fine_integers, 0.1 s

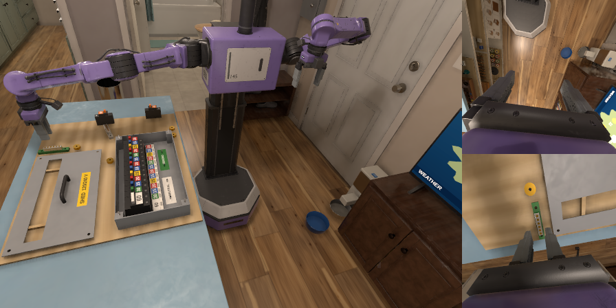R 174 -828 920, 0 0 -100, 100 -4 0, 27. L 301 198 1134, 0 0 -100, 0 100 0, 94. Base. Camera 1115 -430 1562, -70 28 -66, 30 95 9
17419,-82816,92047,22606,21816,22,2722,30055,19762,113443,-26,31408,-40,9400,0,0,0

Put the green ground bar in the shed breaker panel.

17425,-82930,87225,22511,21916,22,2722,30053,19686,113455,-27,31408,-32,9400,2,1,-3
